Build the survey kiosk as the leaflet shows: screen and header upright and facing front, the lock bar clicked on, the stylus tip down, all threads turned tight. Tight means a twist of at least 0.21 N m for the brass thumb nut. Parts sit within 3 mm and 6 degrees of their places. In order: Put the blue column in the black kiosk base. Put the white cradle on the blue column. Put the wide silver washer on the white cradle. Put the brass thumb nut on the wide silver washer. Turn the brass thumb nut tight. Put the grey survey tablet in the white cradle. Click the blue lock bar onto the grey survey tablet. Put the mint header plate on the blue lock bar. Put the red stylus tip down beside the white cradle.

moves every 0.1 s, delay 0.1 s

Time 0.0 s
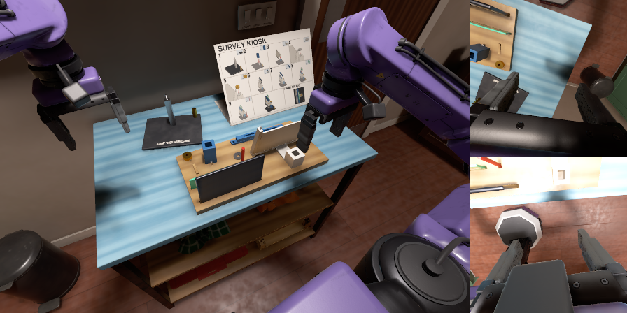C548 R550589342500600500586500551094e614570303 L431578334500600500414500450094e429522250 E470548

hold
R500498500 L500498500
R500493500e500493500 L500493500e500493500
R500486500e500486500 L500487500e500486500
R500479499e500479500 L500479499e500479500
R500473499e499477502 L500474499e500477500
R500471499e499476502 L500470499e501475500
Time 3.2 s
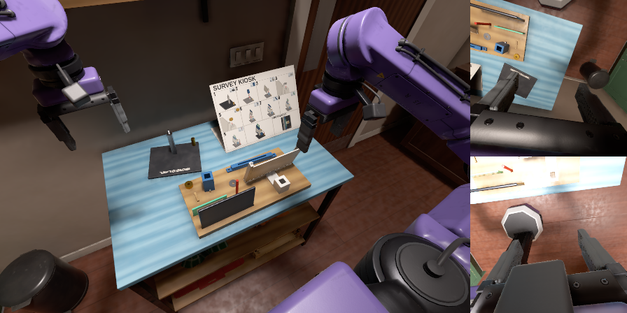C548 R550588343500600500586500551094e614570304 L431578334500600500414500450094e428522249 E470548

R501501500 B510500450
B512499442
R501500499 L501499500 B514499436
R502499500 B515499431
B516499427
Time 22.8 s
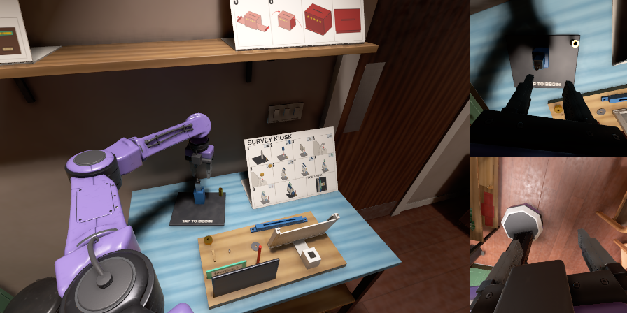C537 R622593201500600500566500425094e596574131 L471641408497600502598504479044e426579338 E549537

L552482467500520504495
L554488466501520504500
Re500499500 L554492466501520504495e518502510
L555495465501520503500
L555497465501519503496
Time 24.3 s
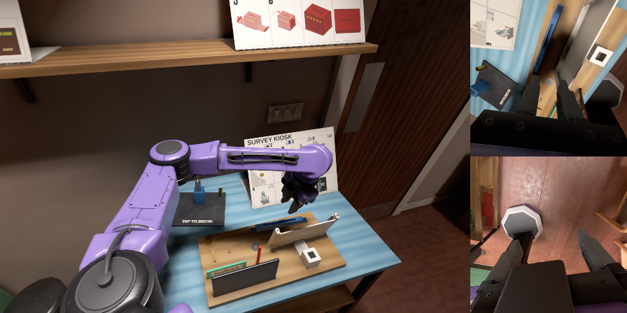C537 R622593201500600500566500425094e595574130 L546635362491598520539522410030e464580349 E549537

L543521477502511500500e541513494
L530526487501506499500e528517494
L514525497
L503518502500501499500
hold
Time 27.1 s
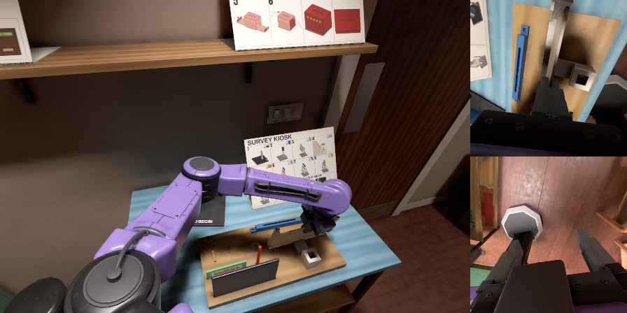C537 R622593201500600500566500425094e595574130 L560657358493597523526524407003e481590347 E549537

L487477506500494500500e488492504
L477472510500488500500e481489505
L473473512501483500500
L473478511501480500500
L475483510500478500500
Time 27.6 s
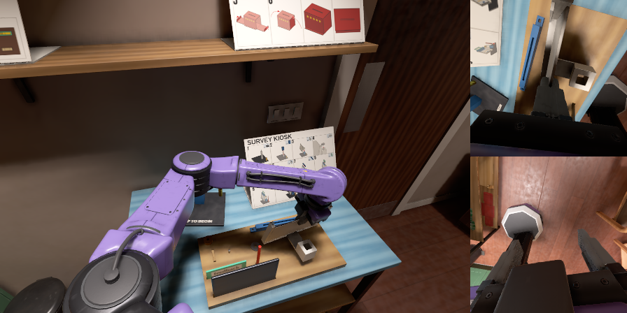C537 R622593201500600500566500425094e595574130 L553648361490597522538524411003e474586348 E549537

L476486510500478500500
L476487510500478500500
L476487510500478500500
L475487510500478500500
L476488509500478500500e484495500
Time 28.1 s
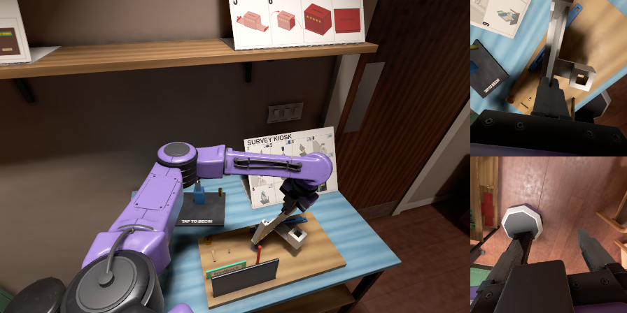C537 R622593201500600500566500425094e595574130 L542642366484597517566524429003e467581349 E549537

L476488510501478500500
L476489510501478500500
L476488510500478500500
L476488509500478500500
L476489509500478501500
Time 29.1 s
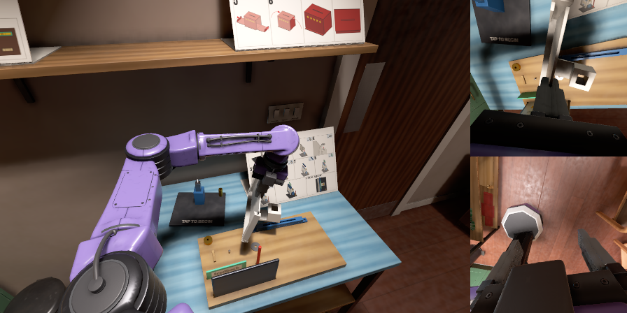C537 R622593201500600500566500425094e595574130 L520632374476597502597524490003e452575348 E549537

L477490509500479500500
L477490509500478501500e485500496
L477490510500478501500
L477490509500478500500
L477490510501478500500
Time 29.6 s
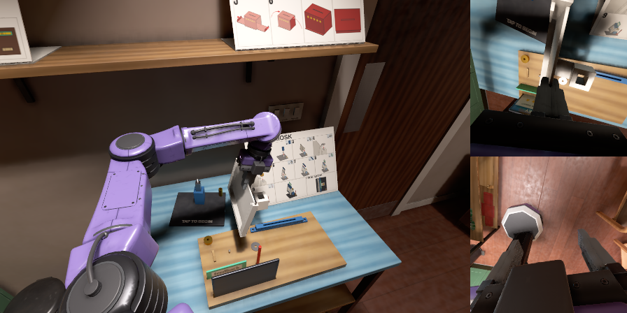C537 R622593201500600500566500425094e595574130 L508628379477597494594524524003e445574346 E549537

L477490509501479500500
L477490509500479500500
L478491509500479500500
L477491510500478501500
L478491510500478500500
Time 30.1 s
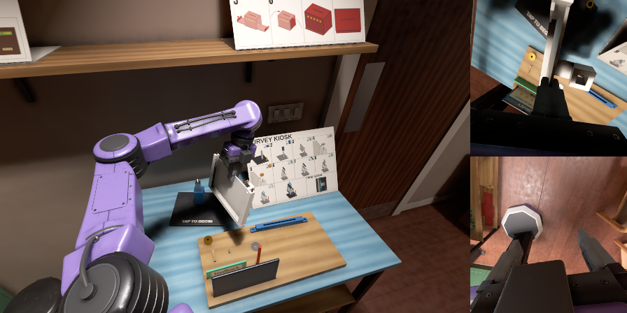C537 R622593201500600500566500425094e595574130 L498624383480597487580524555003e439573344 E549537

L477490510500478500500
L477491509500479500500
L477491510500479500500
L477491510500479500500
L478492510500478500500
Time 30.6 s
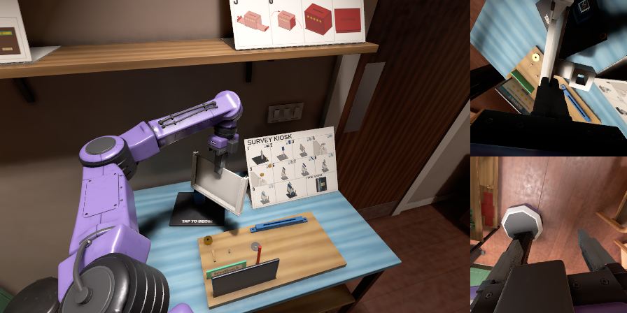C537 R622593201500600500566500425094e595574130 L487620388486597480556524579003e433573342 E549537

L478492510500478500500
L478493510500478500500
L476493510500479500500
L475493511500479501500
L472495513500479501500
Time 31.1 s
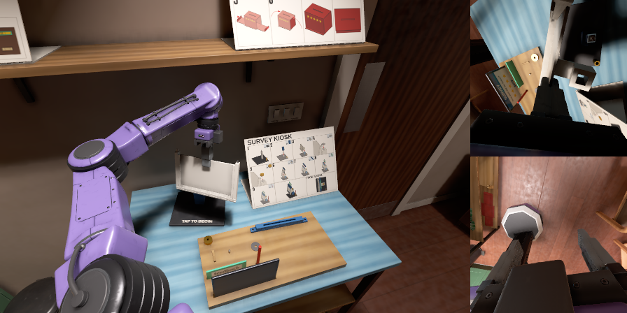C537 R622593201500600500566500425094e595574130 L477617393494597477525524594003e429574339 E549537

L470501514500482500500
L470509514500487500500
L479514509500493500500
L490515504
L498510501
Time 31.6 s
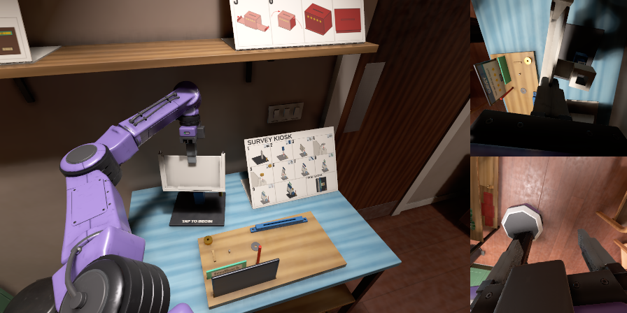C537 R622593201500600500566500425094e595574130 L464619399500597476500524597003e426576338 E549537

hold
hold
hold
hold
hold
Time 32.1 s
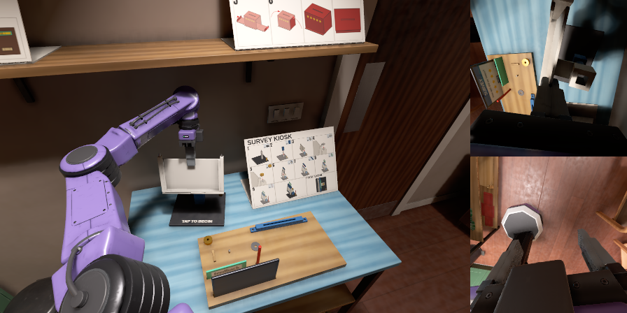C537 R622593201500600500566500425094e595574130 L463622399500597476500524597003e426576338 E549537

hold
L501498499
L501498498
hold
hold
hold
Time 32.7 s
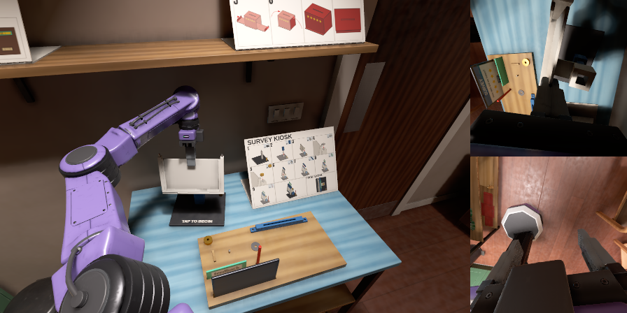C537 R622593201500600500566500425094e595574130 L463622399500597476500524597003e425576337 E549537

L500504500500499500500
L500510501
L499515500
L500516500
L500516500
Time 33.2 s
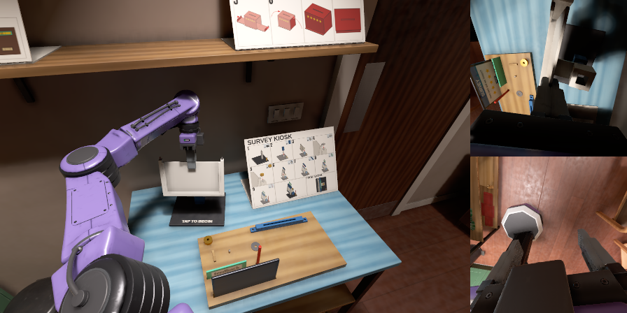C537 R622593201500600500566500425094e595574130 L463626399500597476499524597003e425576337 E549537

L500514500
L500513499
L500511499
L500507500501500500500
hold
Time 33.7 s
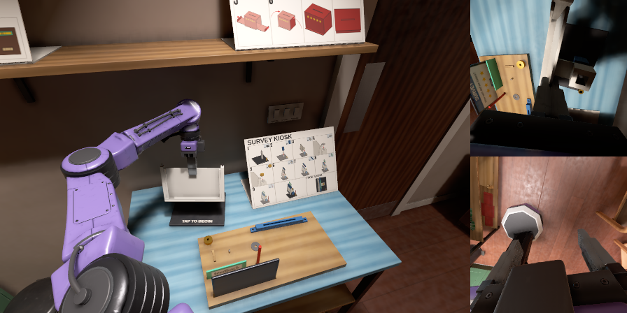C537 R622593201500600500566500425094e595574130 L463633399500597476499524597003e425577337 E549537

L500499500
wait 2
L500503500
L500507500
L500513500
L500515500
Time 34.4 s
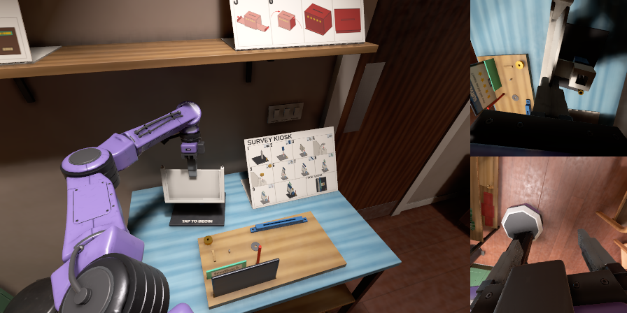C537 R622593201500600500566500425094e595574130 L463635399500597476499524597003e425578337 E549537

L500514500
L500511500
L500506500
hold
hold
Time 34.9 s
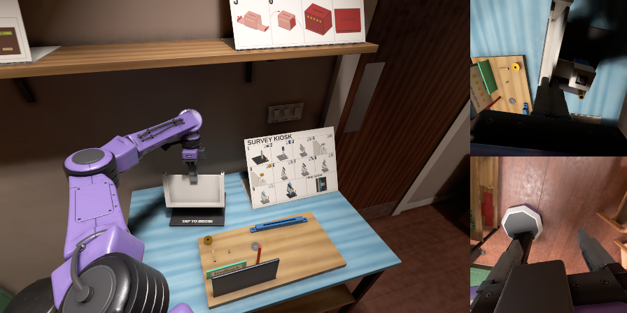C537 R622593201500600500566500425094e595574130 L463641399500597476499524597003e426578338 E549537

L500500500500500500521
hold
hold
hold
L500499500
L500493502
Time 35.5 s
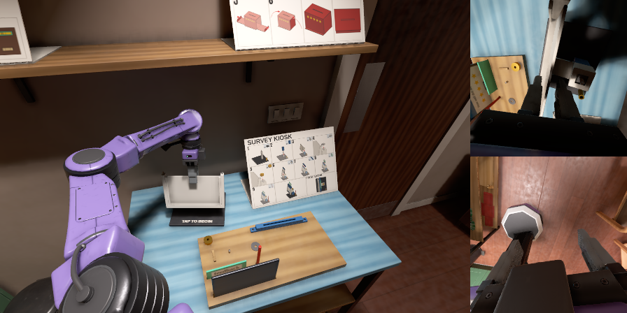C537 R622593201500600500566500425094e595574130 L463641399500597476499524597024e426578338 E549537

L500485503
L502473502500499500500
L505466497501497500506
L513473481502491500500
L521487463503486500506
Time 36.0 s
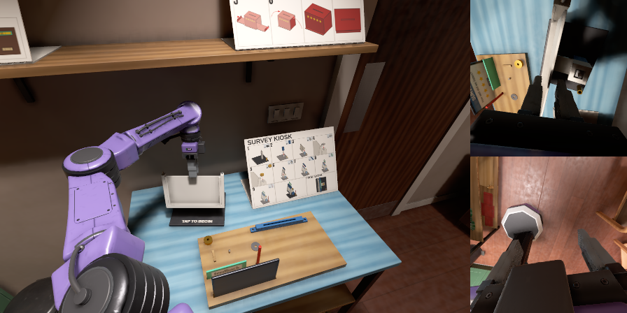C537 R622593201500600500566500425094e595574130 L464633400501597477498523597030e425577337 E549537

L528503453504481501500
L532512452504479501505e477509482
L536519455504478501500
L538523458504478501504
L541525462504478501500
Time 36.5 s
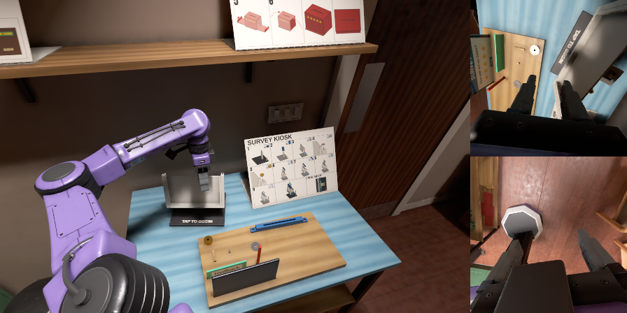C537 R622593201500600500566500425094e595574130 L477633381504599485470516594041e416582330 E549537

L542527464503478501500
L544529468503478502500
L545530471504478502500
L546531475504478503500
L546533479504478503500
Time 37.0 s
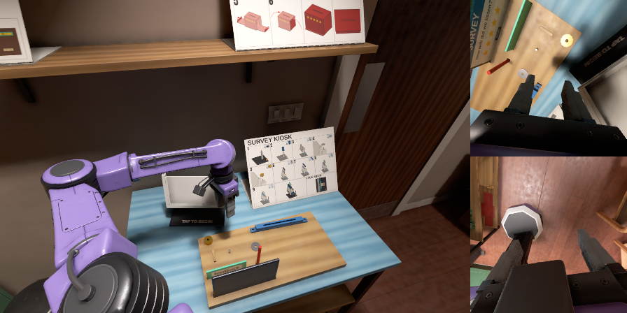C537 R622593201500600500566500425094e595574130 L496645366505600493439509579045e419581333 E549537

L546536483503478503500
L544539487503478503500e547497526
L536544491502482502500e546502522
L527546494502487501500e541508514
L515539497
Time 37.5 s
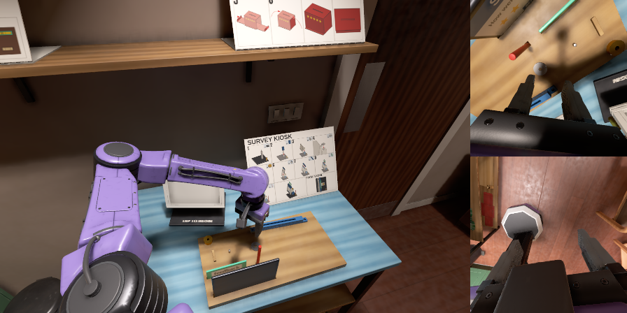C537 R622593201500600500566500425094e595574130 L516661359500600499416501554045e438578344 E549537

L507529498
L501516499
hold
hold
hold
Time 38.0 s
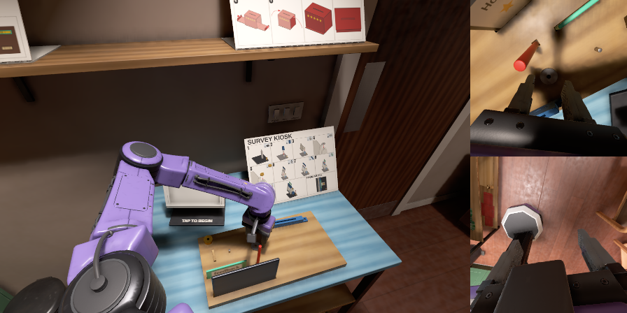C537 R622592201500600500566500425094e596574131 L520673358500600500413500549045e446580347 E549537

hold
hold
L499501501
hold
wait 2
L500505500
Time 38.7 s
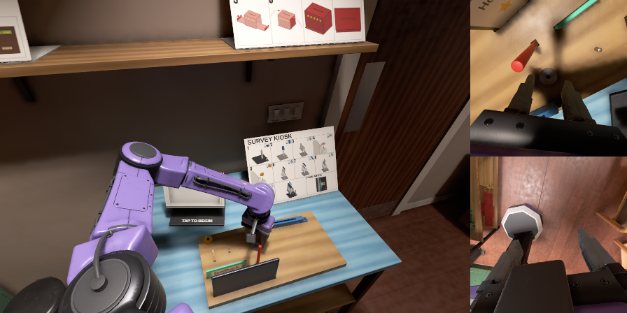C537 R622592201500600500566500425094e595574131 L520674358500600500413500549045e446580347 E549537

L500510501
L500516501
L501517501
L501517499
L500513500
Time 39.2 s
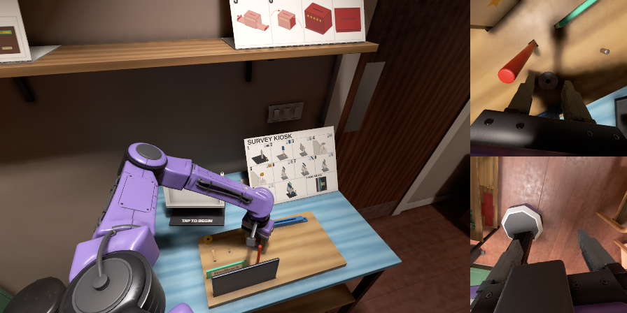C537 R622592201500600500566500425094e595574131 L520679358500600500413500549045e448581347 E549537

L500508500
hold
hold
L499501500500500500460
L499501500500500500460
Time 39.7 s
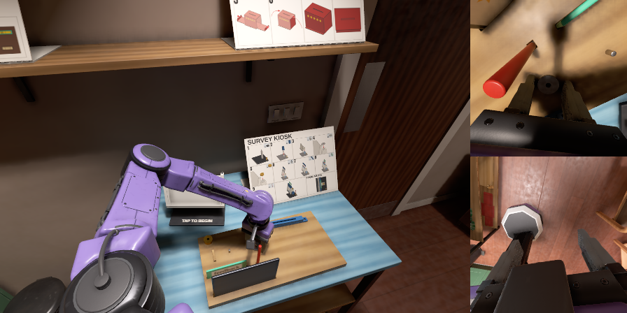C537 R622592201500600500566500425094e596574131 L520682358500600500413500549045e450582348 E549537

L499501500500500500460
hold
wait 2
L499494500
L497487500500499500500
L489475503500497500500
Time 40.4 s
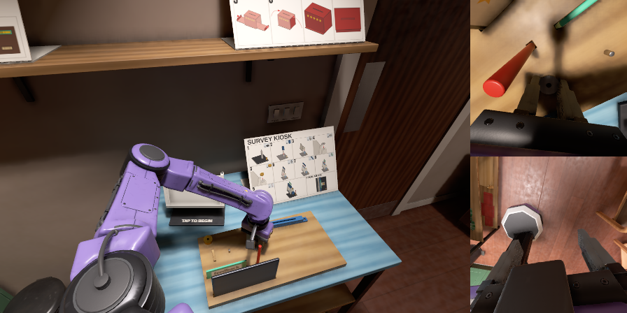C537 R622592201500600500566500425094e595574131 L519681358500600500413500549030e449582347 E549537

L478466506500495500500
L468461510500492500500
L461460514499490500500
L459460518499488501500
L458461521499487501500
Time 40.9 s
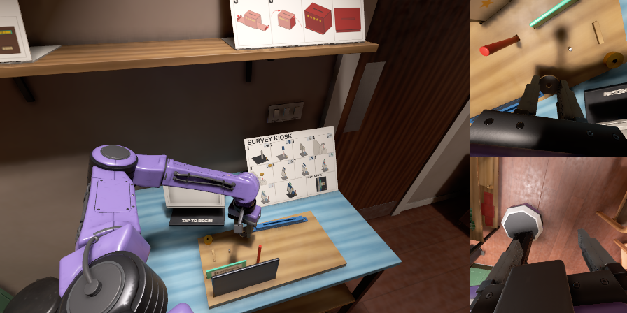C537 R622592201500600500566500425094e596574131 L507665363501600500408501539030e434579342 E549537

L459462523500487501500
L460462526500487501500e472504480
L461462529500488501500e479502484
L462463532500488501500e485500488
L463465535500488501500
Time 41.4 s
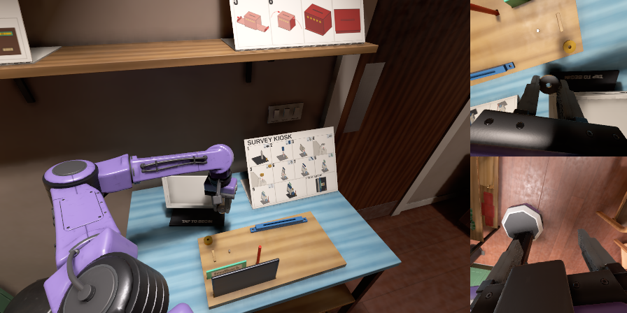C537 R622593202500600500566500425094e595574130 L489648374501600500402501520030e418581332 E549537

L465465537500487501500
L467466540500488501500
L469468542500489501500
L470471546
L473476549
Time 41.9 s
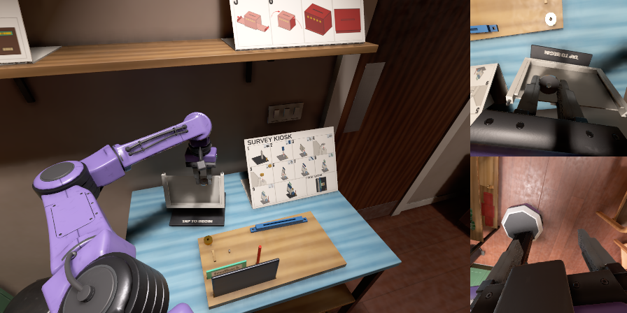C537 R622593201500600500566500425094e595574130 L473632392500600499400500501030e416581330 E549537

L476489551501499500500
L480504550
L487522538
L493533523
L497532510
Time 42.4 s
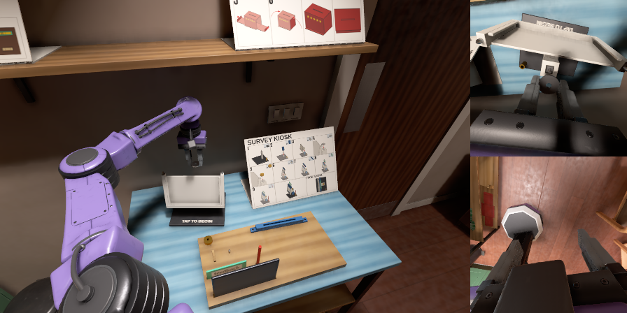C537 R622593201500600500566500425094e595574130 L464633412500600499400500500030e425577337 E549537

L499524503
L500512501
L500506500
hold
hold
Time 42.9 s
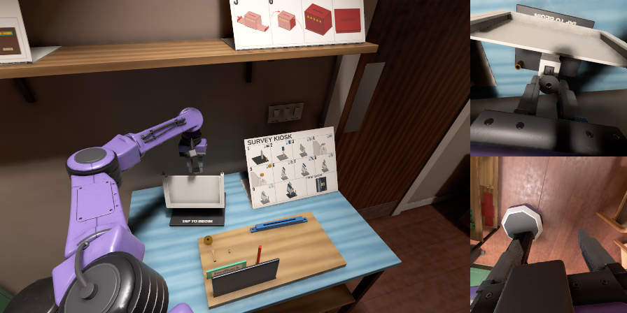C537 R622593201500600500566500425094e595574130 L463641414500600500400500500030e427578338 E549537

hold
L500506500
L500514500
L499522501
L499525501
L499521501
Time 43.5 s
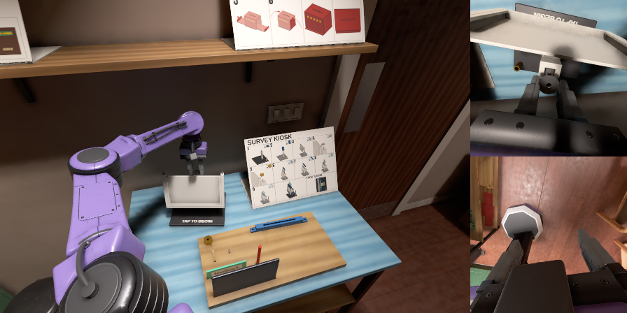C537 R622593201500600500566500425094e595574130 L463645414500600500400500500030e427578339 E549537

L499515500
L500511499
L500510499
L500510500
L500509501
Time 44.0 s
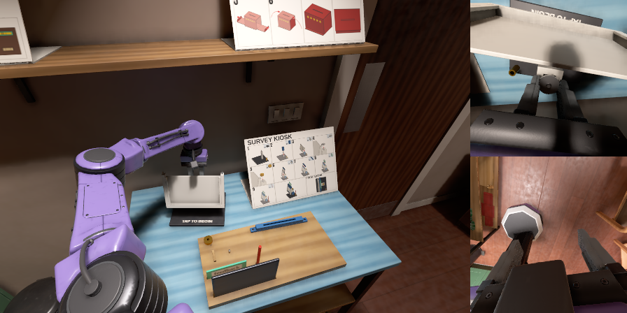C537 R622593201500600500566500425094e595574131 L463653414500600500400500500030e429579340 E549537

L500506500
hold
hold
hold
hold
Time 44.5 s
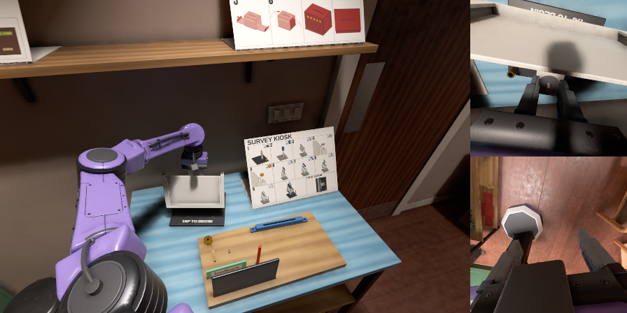C537 R622593201500600500566500425094e595574130 L463655414500600500400500500030e429579340 E549537

L500500501500500500513
hold
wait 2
L500497500
L500491500
L500480499
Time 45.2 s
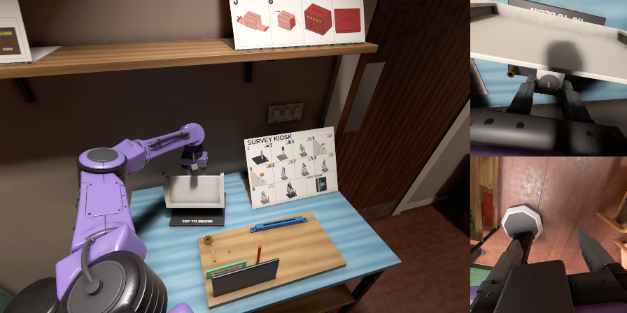C537 R622593201500600500566500425094e595574130 L463655414500600500400500500043e429579340 E549537

L500468499500499500500
L501457496500496500500
L502449493500492500500
L505449483499488500500
L508455470499486500500
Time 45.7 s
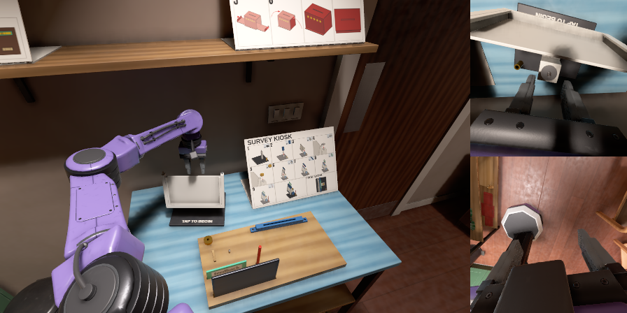C537 R622593201500600500566500425094e595574130 L463640413500600501400500495043e425578337 E549537

L511471458499485501500
L513490449499485501500
L515508445499484500500
L515520445499484500500e478508479
L515528448499484500500
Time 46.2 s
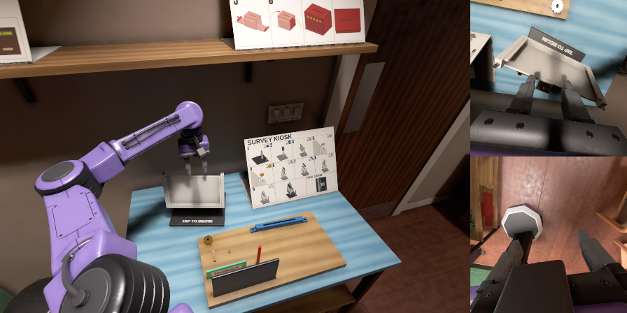C537 R622593201500600500566500425094e595574131 L468629394500600501404500472043e415582329 E549537

L514533450499485500500
L513538453499485499500
L511543457499485499500
L509548463499485499500
L508552470499485500500
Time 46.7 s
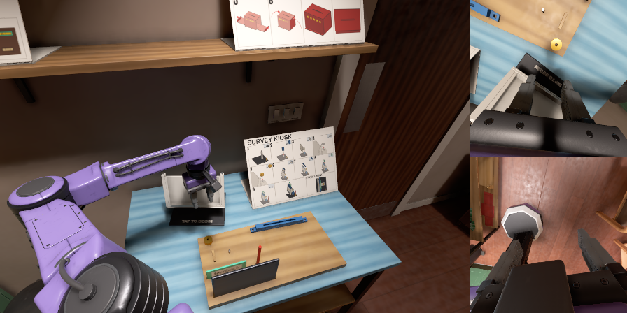C537 R622593201500600500566500425094e595574130 L475644372500600501414500449043e408584321 E549537

L506553479499487500500
L504552487500491500500
L502544493500495499500
L500532497500498499500
L500519499
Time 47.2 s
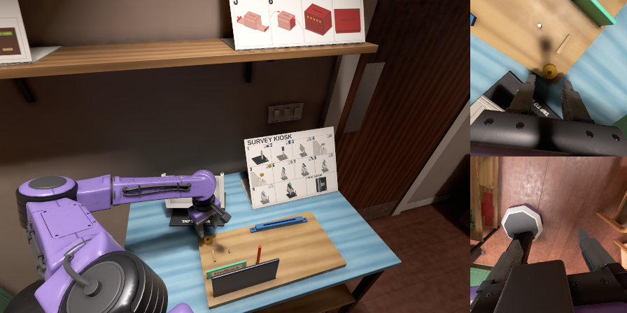C537 R622593201500600500566500425094e595574130 L477668363499600500424500435043e409584323 E549537

hold
L500502500
hold
hold
L500505500500499500500
L499510500
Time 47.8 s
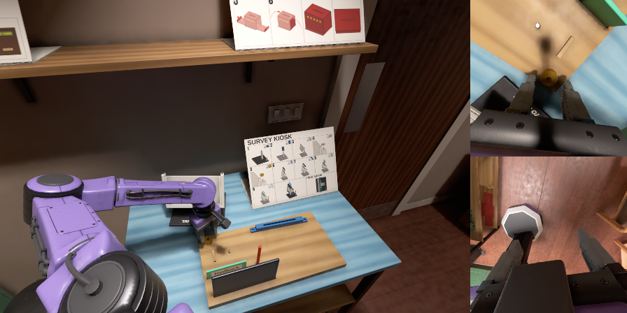C537 R622593201500600500566500425094e595574130 L477673363500600500425500434043e410584324 E549537

L499516500500499500500
L499518500500499500500
L500516500
L500513500
L500508500
